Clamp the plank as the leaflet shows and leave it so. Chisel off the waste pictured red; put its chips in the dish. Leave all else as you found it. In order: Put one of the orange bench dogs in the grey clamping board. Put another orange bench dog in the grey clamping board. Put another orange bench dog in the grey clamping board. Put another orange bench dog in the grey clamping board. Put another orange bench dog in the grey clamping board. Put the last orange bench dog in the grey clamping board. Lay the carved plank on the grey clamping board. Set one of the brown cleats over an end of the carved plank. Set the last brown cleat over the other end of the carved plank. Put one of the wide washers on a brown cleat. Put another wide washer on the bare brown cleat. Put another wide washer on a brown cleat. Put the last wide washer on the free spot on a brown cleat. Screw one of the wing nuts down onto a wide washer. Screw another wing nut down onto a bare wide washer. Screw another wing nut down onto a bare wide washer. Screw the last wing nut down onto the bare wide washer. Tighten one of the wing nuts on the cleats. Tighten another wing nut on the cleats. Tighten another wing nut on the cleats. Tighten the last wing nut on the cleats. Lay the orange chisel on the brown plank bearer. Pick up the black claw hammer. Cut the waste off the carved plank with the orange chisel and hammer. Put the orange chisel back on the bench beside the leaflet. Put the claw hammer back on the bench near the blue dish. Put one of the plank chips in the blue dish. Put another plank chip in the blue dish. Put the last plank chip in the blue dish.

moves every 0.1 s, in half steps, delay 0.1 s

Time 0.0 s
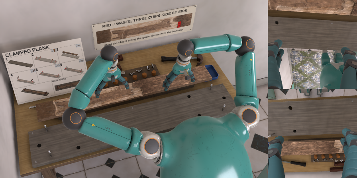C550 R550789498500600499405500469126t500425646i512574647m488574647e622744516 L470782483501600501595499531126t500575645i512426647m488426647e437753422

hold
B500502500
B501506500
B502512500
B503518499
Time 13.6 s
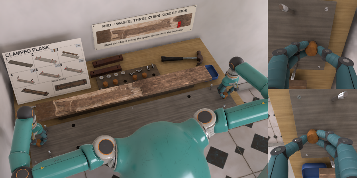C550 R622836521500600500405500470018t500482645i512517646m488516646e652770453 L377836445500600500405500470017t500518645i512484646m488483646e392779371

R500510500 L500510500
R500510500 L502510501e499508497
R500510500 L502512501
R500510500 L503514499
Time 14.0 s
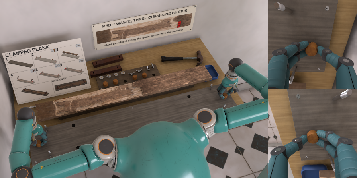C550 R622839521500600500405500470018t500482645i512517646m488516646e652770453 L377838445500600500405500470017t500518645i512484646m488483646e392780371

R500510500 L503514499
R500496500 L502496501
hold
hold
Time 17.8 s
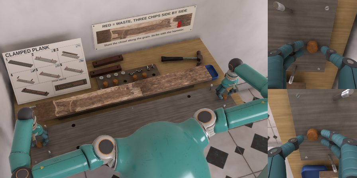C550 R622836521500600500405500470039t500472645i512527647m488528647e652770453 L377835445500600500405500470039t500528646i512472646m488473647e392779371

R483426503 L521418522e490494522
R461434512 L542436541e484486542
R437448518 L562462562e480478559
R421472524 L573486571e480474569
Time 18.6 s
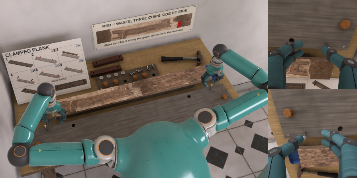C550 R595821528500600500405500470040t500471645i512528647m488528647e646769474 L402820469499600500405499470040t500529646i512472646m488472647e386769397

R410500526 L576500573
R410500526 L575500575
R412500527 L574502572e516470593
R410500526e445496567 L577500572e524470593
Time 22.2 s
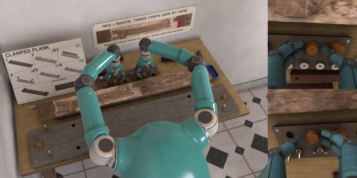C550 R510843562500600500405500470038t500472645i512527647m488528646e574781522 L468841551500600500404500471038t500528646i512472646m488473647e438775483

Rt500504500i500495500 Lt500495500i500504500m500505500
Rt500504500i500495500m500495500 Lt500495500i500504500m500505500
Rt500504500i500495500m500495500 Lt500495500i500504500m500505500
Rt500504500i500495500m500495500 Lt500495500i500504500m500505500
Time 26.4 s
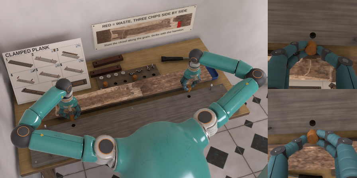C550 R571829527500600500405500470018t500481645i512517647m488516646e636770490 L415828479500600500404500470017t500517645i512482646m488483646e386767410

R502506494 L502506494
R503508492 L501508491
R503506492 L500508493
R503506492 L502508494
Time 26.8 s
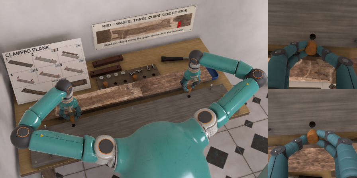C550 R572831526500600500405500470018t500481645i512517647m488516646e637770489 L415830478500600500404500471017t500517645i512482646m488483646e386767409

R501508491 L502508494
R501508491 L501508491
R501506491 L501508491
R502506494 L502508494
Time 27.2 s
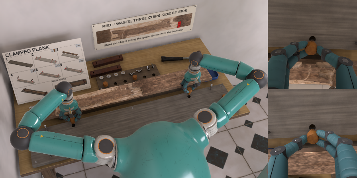C550 R572832524500600500405500470018t500481645i512517647m488516646e638770488 L415831476500600500404500470017t500517645i512482646m488483646e385768408

R502508494 L502508494i500523489
R502510494 L501508496
R501510496 L499510497
R501510498 L500510500
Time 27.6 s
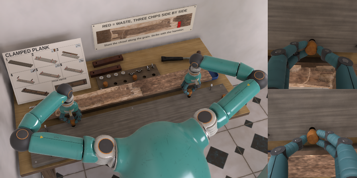C550 R572834523500600500405500470018t500481645i512517647m488516646e638770488 L416833475500600500404500470017t500517645i512482646m488483646e385768407

R500510500 L500510500
R500510500 L500510500
R500510500 L500510500
R500510500 L502510501
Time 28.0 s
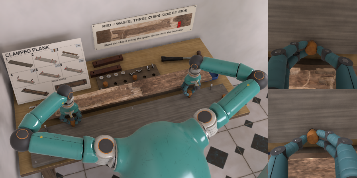C550 R572836523500600500405500470018t500481645i512517647m488516646e638771488 L415836475500600500404500470017t500517645i512482646m488483646e385769407

R500510500 L502510501
R500512500 L500510500
R500512500 L501510498
R500510500 L501510498
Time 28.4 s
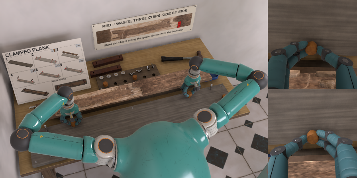C550 R572839523500600500405500470018t500481645i512517647m488516646e638771488 L415838475500600500404500470017t500517645i512482646m488483646e385769408

R500510500 L500512500
R500512500 L502512501
R500512500 L502512501
hold
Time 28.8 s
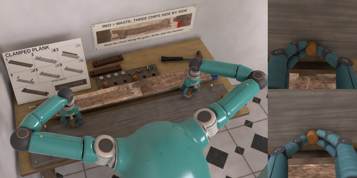C550 R573841523500600500405500470018t500481645i512517647m488516646e638772488 L415840475500600500404500470017t500517645i512482646m488483646e385769408

hold
hold
L500500500
hold
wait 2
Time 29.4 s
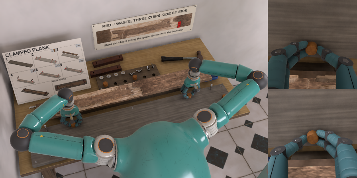C550 R573841523500600500405500470018t500481645i512517647m488516646e638772488 L415840475500600500404500470017t500517645i512482646m488483646e385769408

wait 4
Rt500514495i500487496m500489496 Lt500480491i500516493m500516494
Rt500504499i500496499m500497499 Lt500494498i500505499m500505499
Rt500499500i500501500m500501500 Lt500501500i500499500m500499500
Rt500498500i500502500m500502500 Lt500502500i500498500m500498500
Rt500497500i500503500m500503500 Lt500503500i500497500m500497500
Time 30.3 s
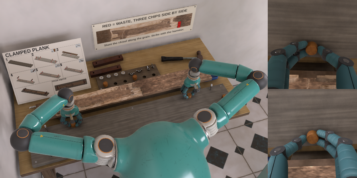C550 R572841523500600500405500470022t500479645i512518647m488517646e638772488 L415840475500600500404500470022t500520645i512481646m488482646e385769408

Rt500496500i500505500m500505500 Lt500504500i500496500m500495500
Rt500494500i500508500m500508500 Lt500507500i500493500m500493500
Rt500496500i500506499 Lt500505500i500496500
Rt500498500
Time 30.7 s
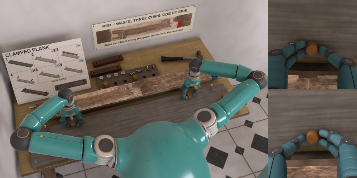C550 R572841523500600500405500470034t500473645i512525647m488524646e638772488 L415840475500600500404500470034t500526645i512475646m488476646e385769408

Ri500501500
R500494500t500498500i500502500m500503500 L500494500t500503500i500497500m500497500
R500474500 L500476500m500498500
R497448501 L503452502t500502500
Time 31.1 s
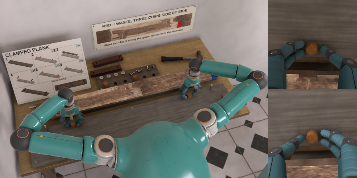C550 R572839523500600500405500470038t500472645i512527646m488527646e638771488 L415838475500600500404500470039t500529645i512473646m488473646e385769408

R489424502i500501500 L506428509
R476414508 L513420521
R444430518 L530434545
R419460527 L547458566
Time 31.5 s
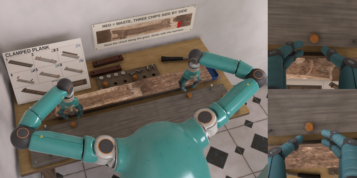C550 R566823524500600500405500470040t500471645i512528646m488528646e634769493 L419823480500600500404500471040t500529645i512472646m488472647e386766413

R403482533e419494576 L557482580e522474595
R397494534 L559494584
R397500534 L560500582
R398502532 L560502582
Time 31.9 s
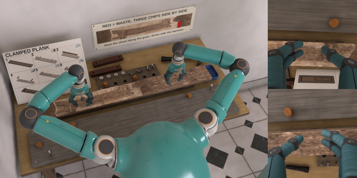C550 R545821532500600499405500470040t500471645i512528646m488528646e616769508 L432820497500600500404500471040t500529645i512472646m488472647e392761434

R398500532 L561502585
R400500534e404496539 L559500584
R400502534 L558502583
R399504538 L555506586
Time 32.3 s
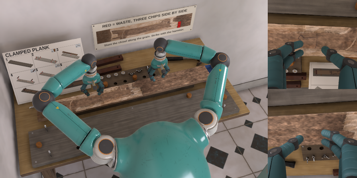C550 R523821539500600499405500470040t500471645i512528646m488528646e594769518 L445820516500600499404500470040t500529645i512472646m488472647e403761454

R406512545 L546512589
R414520553 L539516592
R425528558 L529522590
R438532559 L519524583
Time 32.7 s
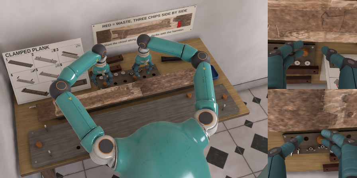C550 R503825550500600499405500470040t500471645i512528646m488528646e572773521 L454824535500600499404500470040t500529645i512472646m488472647e418765470

R454530551503500499500 L509522564
R471522536 L504516544
R488510518 L500508522
hold
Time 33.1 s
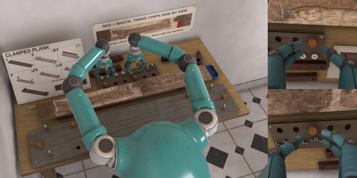C550 R496830557501600500405500470040t500471645i512528646m488528646e560776520 L455827545500600499404500471040t500529645i512472646m488472647e426769477

hold
hold
R499518502e504500501 L499516502
R499536502 L497534501e497508501
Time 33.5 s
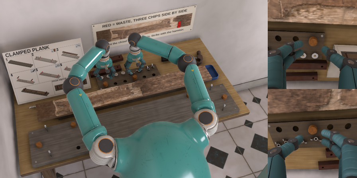C550 R496831558500600500405500470040t500471645i512528646m488528646e561776520 L455828546500600500404500470040t500529645i512472646m488472647e426770477

R501544503 L497546501
R501544503 L497544501
R499542502 L499542502
R499536502 L499536502
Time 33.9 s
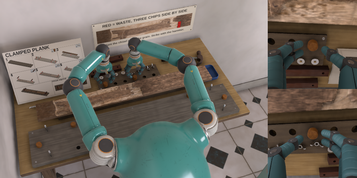C550 R496840558500600500405500470040t500471645i512528646m488528646e561781521 L455838546500600500404500470040t500529645i512472646m488472647e426773477

R500520500 L498522499
R500506500 L498508499
hold
Rt500504500i500496500m500496500 Lt500496500i500503500m500504500
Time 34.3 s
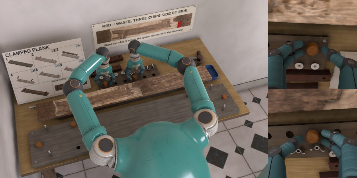C550 R496843558500600500405500470040t500471645i512528646m488528646e561782521 L454841546500600500404500470040t500529645i512472646m488472647e425775477

Rt500505500i500495500m500495500 Lt500495500i500504500m500505500
Lt500495500
Rt500505500i500495500m500495500 Lt500495500i500504500m500505500
Rt500505500i500495500m500496500 Lt500495500i500504500m500505500
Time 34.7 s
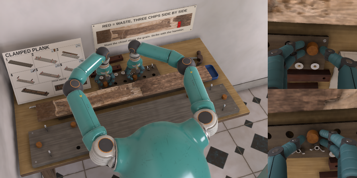C550 R496843558500600500405500470030t500476645i512523646m488523646e561782521 L454841546500600500404500470030t500524645i512476646m488477646e425775477

Rm500496500 Lt500495500m500505500
Rt500504500i500495500m500496500 Lt500495500i500504501m500505500
Rt500499500i500500501m500496500 Lt500500499i500504501m500505500
Rt500499500i500501500m500496500 Lt500501500i500504501m500500499
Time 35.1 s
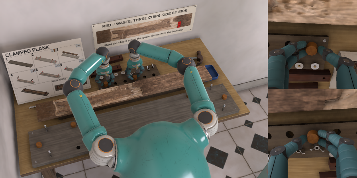C550 R496843558500600500405500470022t500480646i512520647m488518646e561782521 L454841546500600500404500470022t500520646i512480647m488481647e425775477

Rm500495500 Li500506500m500499500
Ri500500499m500495500 Li500506500
Rm500495500 Lt500499500i500502499m500501500
Rt500509497i500493498m500495498 Lt500489496i500506497m500508497
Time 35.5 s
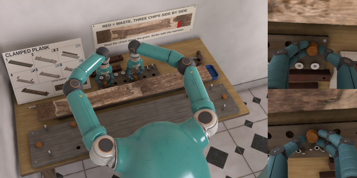C550 R496843558500600500405500470022t500478646i512520646m488514647e561782521 L454841546500600500404500470022t500522646i512484647m488480647e425775477

Rt500515495i500489497m500492496 Lt500484494i500510496m500512496
R500498500t500515495i500489497m500492496 L500498500t500484494i500511496m500512496
R501482498t500516494i500487496m500489496 L503482499t500482493i500513495m500514495
R501464498t500518492i500485494m500487494 L503464499t500480491i500515494m500516494
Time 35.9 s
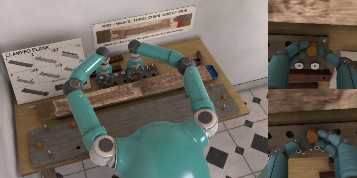C550 R496842558500600500405500470018t500481645i512519646m488514646e561782521 L454839546500600500404500471018t500519645i512485646m488482646e425774477

R501452498t500519492i500483494m500486494 L503454499
R502446501 L503450499t500480491i500516494m500517494
R502432501 L502434501
R500418500e493456488 L500422500
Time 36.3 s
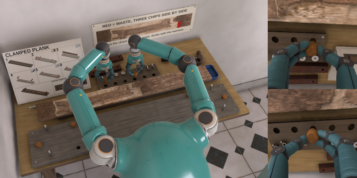C550 R496829558500600500405500470017t500482645i512519646m488513646e561776520 L455828546500600500404500471017t500518645i512485646m488482646e427769476

R499428497e493460488 L501430498
R501446498500500500500e493474493 L500448500
R500474500e496486495 L499476502
hold
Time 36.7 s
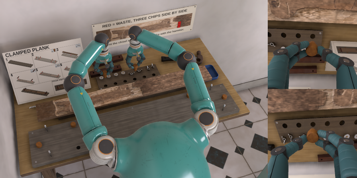C550 R496817558500600500405500470017t500482645i512519646m488513646e559770519 L455816546500600500404500471017t500518645i512485646m488482646e429764476

L500500500
hold
B499500500
B490501501
B476502502
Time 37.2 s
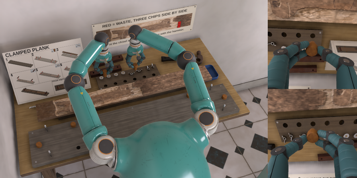C550 R496818558500600500405500470017t500482645i512519646m488513646e559770517 L455816546500600500404500471017t500518645i512485646m488482646e429764474

B465502502
B463502502
B472502502
B488501501
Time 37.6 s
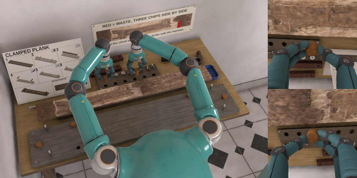C550 R499817543500600500405500469017t500482645i512519646m488513646e562770504 L458815530500600500405500470017t500518645i512485646m488482646e432764460

hold
hold
hold
R501496496
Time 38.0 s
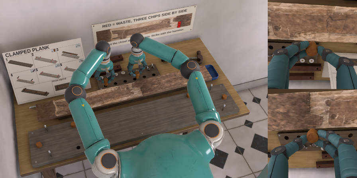C550 R499818543500600500405500469017t500482645i512519646m488513646e562770504 L457816530500600500405500470017t500518645i512485646m488482646e432764460

hold
hold
hold
hold
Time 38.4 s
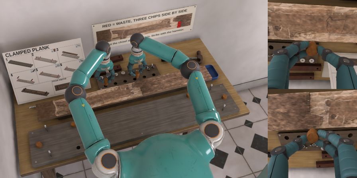C550 R499818543500600500405500469017t500482645i512519646m488513646e562770504 L457816530500600500405500470017t500518645i512485646m488482646e432764460

R504500498i500482493m500488495 L498500496
R522500489 L490500479
R543500479 L482500459
R567500466 L472498435
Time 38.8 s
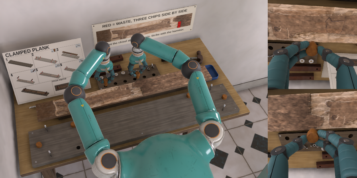C550 R502818541500600500405500469017t500482645i512519646m488513646e569769505 L456816527500600500405500470017t500518645i512485646m488482646e427763456

R582500457 L465498420
R593500452t500520491m500487495 L459500411t500479490i500516493m500519492
R596500451t500523489i500479491m500484493e609492485 L458500409t500476489i500519492m500521491
R596500451t500525487i500477490m500482492e605492477 L458500409t500474487i500521491m500523490
